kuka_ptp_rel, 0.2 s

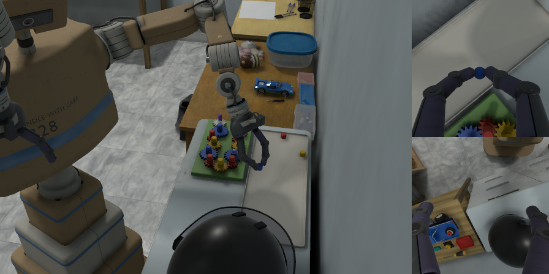R joints 167 12 -146 85 -85 72 37, 344 -277 357, 0 0 -100, 0 100 0, 126, tips 0 -74 146, 0 74 147. L joints 114 46 -117 105 -52 -12 -138, 527 288 82, 53 -12 -84, -24 -97 -1, 12, tips 0 14 146, 0 -15 146. Torso joints 434. Base. Camera 921 -544 856, -45 66 -60, 83 56 0

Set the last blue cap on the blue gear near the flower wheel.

L: PTP_REL {A1 2.01, A2 9.28, A3 -0.59, A4 11.27, A5 -1.99, A6 -3.35, A7 -0.13}
L: GRIP(0.0)
